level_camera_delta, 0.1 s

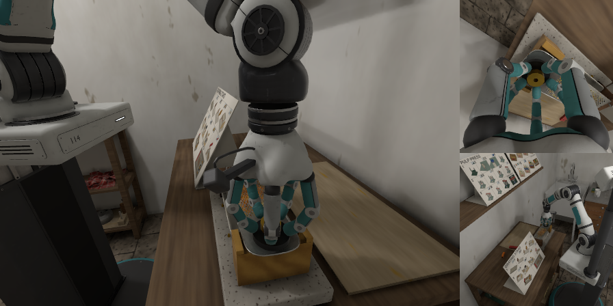R 50 226 250, 1 100 0, 16 0 99, 39, tips 0 -28 147, 26 -8 146, 16 22 146, -16 22 147, -26 -9 146. Base. Camera 361, -2 40 92, 100 6 0

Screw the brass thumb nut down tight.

R500500500500448499500t500500500i499500500m499499500r500501500l500500500 B500500500
